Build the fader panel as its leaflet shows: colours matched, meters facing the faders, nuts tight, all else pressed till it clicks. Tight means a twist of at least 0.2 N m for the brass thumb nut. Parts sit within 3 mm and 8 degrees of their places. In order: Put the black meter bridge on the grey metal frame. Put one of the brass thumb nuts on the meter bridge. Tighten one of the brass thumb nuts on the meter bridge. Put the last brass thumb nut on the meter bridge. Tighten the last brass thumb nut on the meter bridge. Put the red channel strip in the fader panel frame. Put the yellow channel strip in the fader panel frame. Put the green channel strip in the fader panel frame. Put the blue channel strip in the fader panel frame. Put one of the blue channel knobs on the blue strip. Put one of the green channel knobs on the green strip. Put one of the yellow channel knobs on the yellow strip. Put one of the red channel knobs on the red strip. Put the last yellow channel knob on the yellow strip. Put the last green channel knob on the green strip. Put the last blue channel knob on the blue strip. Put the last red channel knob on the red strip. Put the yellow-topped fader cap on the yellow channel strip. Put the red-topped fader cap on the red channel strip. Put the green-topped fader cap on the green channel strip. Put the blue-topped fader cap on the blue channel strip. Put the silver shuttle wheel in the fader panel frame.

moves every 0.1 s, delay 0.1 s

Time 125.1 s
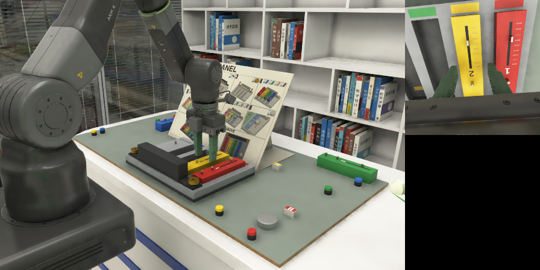C520 R502602479500600500566500425048e465462455

R553493484500501500508
R560500484500504500500
R562500488500509500500
R562499494500518499500
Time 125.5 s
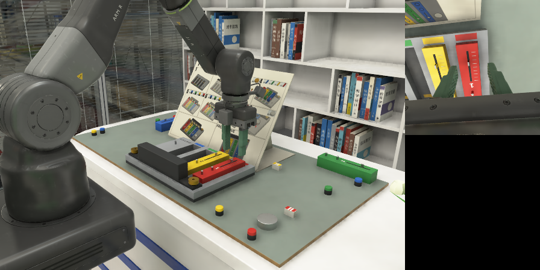C520 R527597473500600500562500422048e480465448

R561499501499527499500
R561500508499535499500
R561500512500541499500
R560500513501544499500
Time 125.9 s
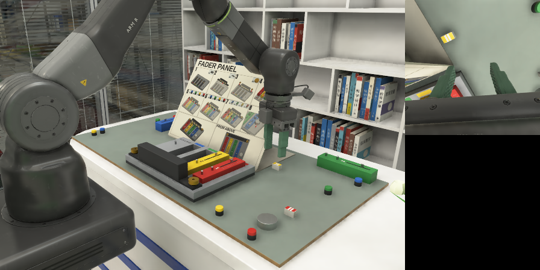C520 R551597474500600499530499405056e490473448

R560499514501544499500
R560499515500544500500
R559500514500544500500
R554504513500540499500
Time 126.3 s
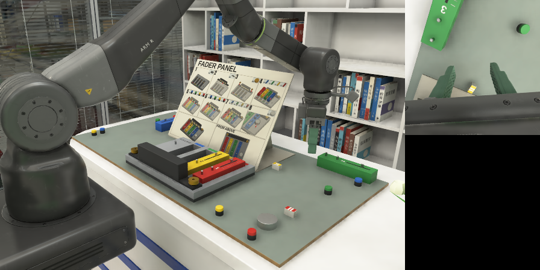C520 R581597481499600499457499410056e507497451

R545508511501533498500
R526513507501519499500
R509514503501507499500
R501508501
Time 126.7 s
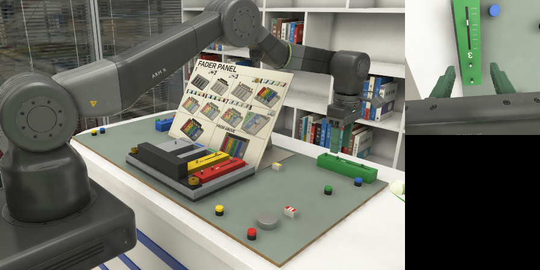C520 R597602484499600500425499434056e515515453

hold
hold
hold
hold
R498499500
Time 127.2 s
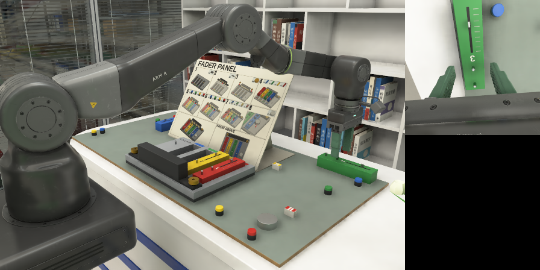C520 R597604485500600500425500434056e515515453

hold
hold
hold
R503500495
R508503489499500500500
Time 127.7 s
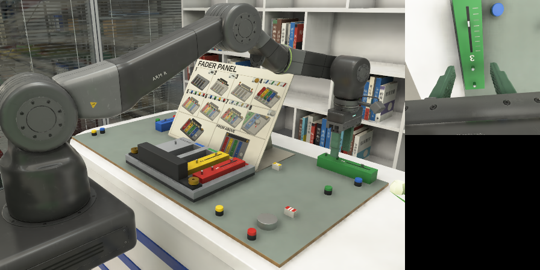C520 R597604485500600500425500434056e514514453

R508509489
R505514493
R502514496
R500512498
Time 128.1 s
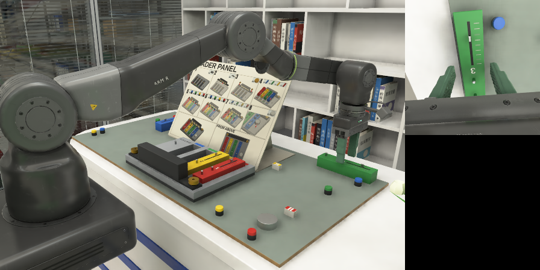C520 R600607481500600499425499434056e517519452

R499506500
R499502500500500500460
R499499500500500500460
R499499500500500500460
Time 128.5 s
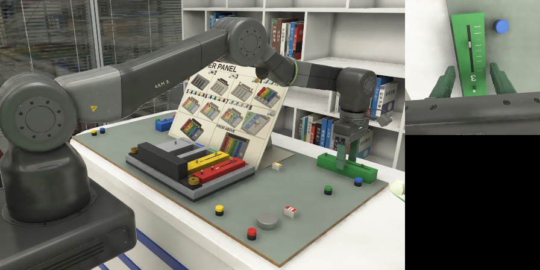C520 R600611480500600499425499434056e518522452

hold
hold
R499499500500500499461
R499498500
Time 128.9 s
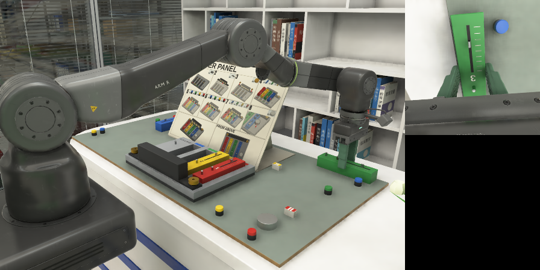C520 R600611480499600499425499434040e518522452

R499491500
R498482499500500500500
R495469498500499500500
R490461495500497500500
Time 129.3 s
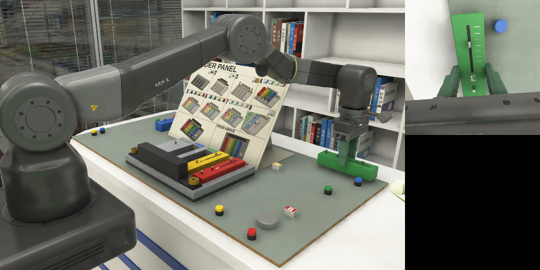C520 R600608480500600499425500434040e517519451

R478461489500491499500
R464469482500485499500
R452481477501481499500
R444492474501478499500
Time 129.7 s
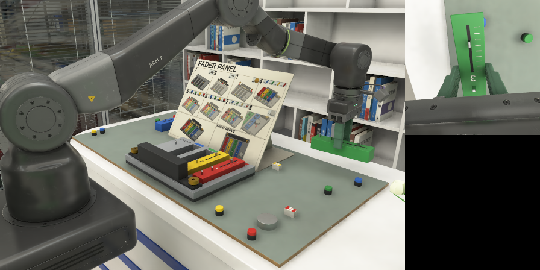C520 R591593476501600500434501425040e510497448

R440497475500476499500
R438498480500475500500
R436499489500475500500
R435500498501474499500
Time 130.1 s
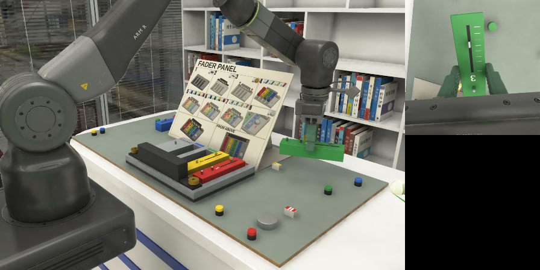C520 R567591466503600502465503406040e496474442

R435499509501474499500
R437499516501475500500
R439499523501476500500
R440499527501476500500
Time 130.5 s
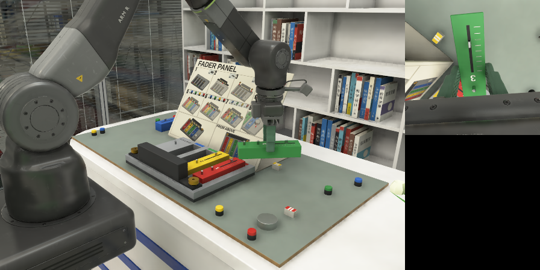C520 R536591470503600505508505400040e477461443

R441499528501476500500
R441499528502477501500
R441499528502477501500
R442500528502477501500
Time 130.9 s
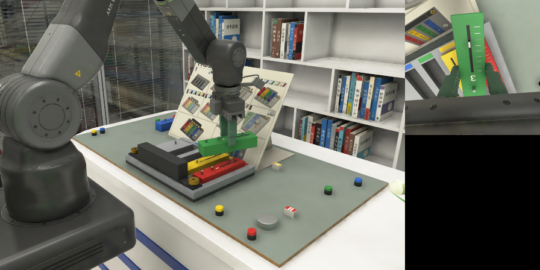C520 R513591480502600508538506408040e467457447

R450509524502480501500
R462518518501485501500
R479521510500492501500
R493517503501497500500
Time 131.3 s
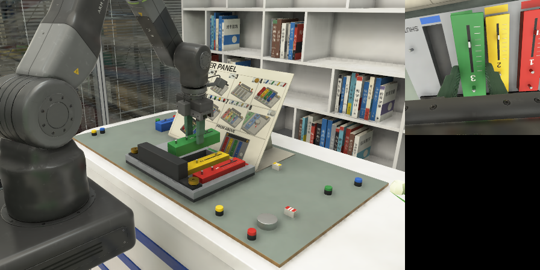C520 R492596491499600510564508423040e457457454

R500509500
hold
R500499499
hold
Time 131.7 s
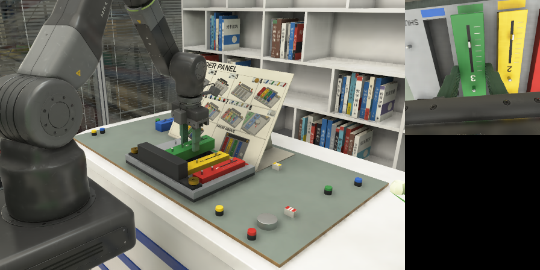C520 R490601492498599510566509425040e458460458

hold
hold
R500499499
R501499498
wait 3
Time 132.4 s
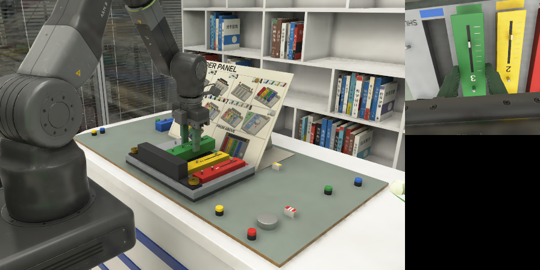C520 R490601491498599510566509425040e458460458

R499500500
R499501500499500500500
R500502499
R500503499
R500503499
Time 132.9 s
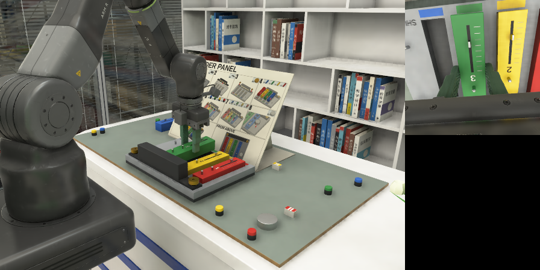C520 R490602492498600509566508425040e458461459

R500502498
R500501498499500499500
R499500498498500498500
R498500498496500497500
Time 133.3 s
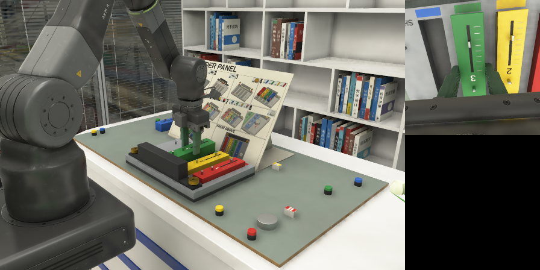C520 R490603491499600509566507425040e458462460

R497501499496500496500
R498503499496500497500
R499504499497500500500
R499504499498500502500
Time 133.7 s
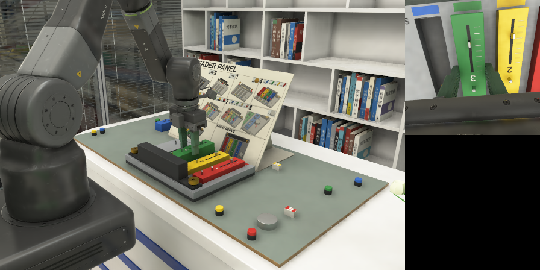C520 R490604491504600503566500425040e456463462

R499504499499500502500
R500504500499500502500
R500505500499500502500
R500505500499500501500
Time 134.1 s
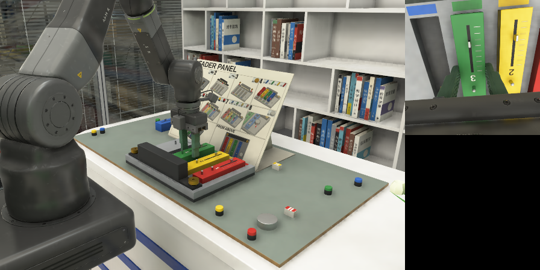C520 R490606491501600500566500425040e458465464

R500504499
R500504499
R500506499
R499506499
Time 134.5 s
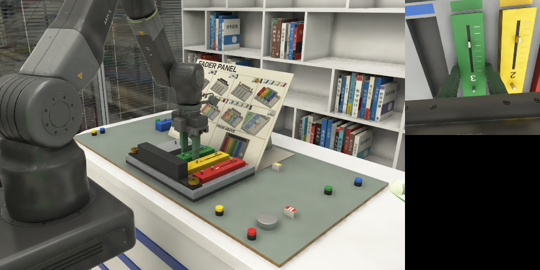C520 R490608491500600500566500425040e459466465

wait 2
R499503499
R499501499500500500514
R499500499500500500508
hold
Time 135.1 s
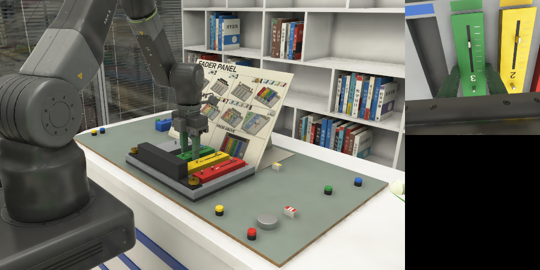C520 R490608491500600500566500425040e459466465

hold
hold
hold
R500498499
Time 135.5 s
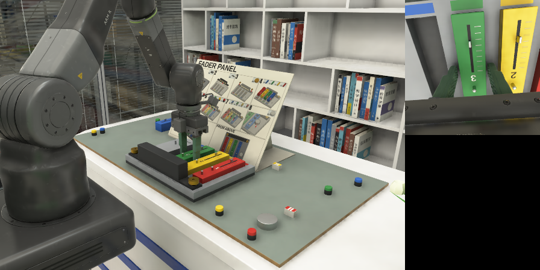C520 R490608491500600500566500425048e459466465

R500491499
R499483501500499501500
R495472507499493501500
R490466516498484502500
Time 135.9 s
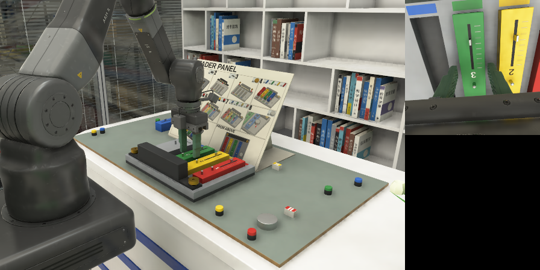C520 R490605492500600500566500425048e458464463

R482477529495471503500
R476492541493461504508
R474499547492456504500
R474500546491455503500
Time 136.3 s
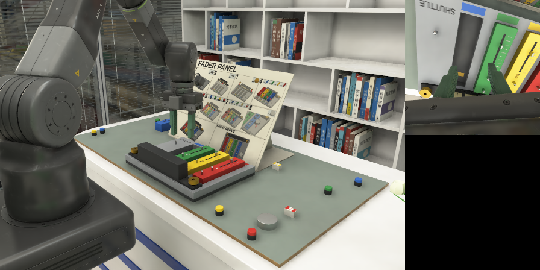C520 R483595504497600492590499457048e450463464

R475500545491455501500
R475499546492455499500
R476499547492455498500
R477499547492455497500
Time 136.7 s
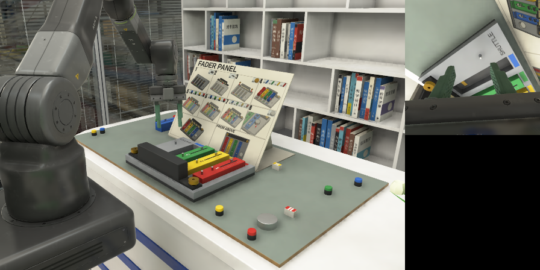C520 R472595525506598479597499524056e441472478

R478499548493455495500
R478499549495455494500
R479499549496455493500
R482498550497455492500
